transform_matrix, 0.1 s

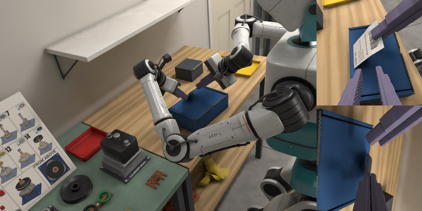R 447 -9 159, 74 -11 -67, 66 -10 75, 0. L 492 67 141, -10 -64 -77, -99 15 0, 28. Base. Camera -83 849 761, 56 -61 -56, -79 -59 -15
right matrix: 0.149 0.657 0.739 0.447 0.989 -0.103 -0.107 -0.009 0.005 0.747 -0.665 0.159; gripper: 0.000
left matrix: -0.116 -0.988 -0.098 0.492 -0.757 0.152 -0.635 0.067 0.643 0.000 -0.766 0.141; gripper: 0.028
base: 0.000 0.000 0.000

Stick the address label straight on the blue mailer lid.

right matrix: 0.148 0.659 0.738 0.432 0.989 -0.102 -0.107 -0.008 0.005 0.745 -0.667 0.140
left matrix: -0.115 -0.989 -0.097 0.490 -0.758 0.151 -0.635 0.045 0.642 0.000 -0.766 0.136
